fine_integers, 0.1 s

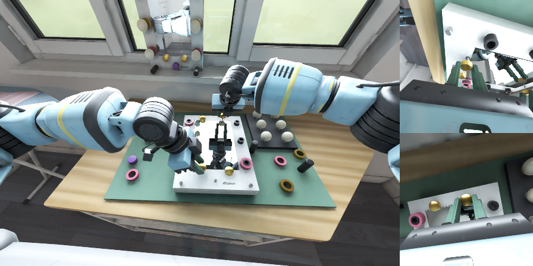R 678 -67 85, 44 1 -90, 3 -100 1, 27. L 423 19 86, 2 -44 -90, 100 4 0, 26. Base. Camera 221 5 457, 67 5 -74, 7 -100 0
67758,-6675,8522,-30603,-551,-7043,2669,42259,1895,8580,19303,19988,-4450,2628,0,0,0

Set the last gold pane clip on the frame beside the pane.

67758,-6675,8322,-30603,-555,-7042,1754,42352,2001,8380,19304,19988,-4449,1723,4,6,2
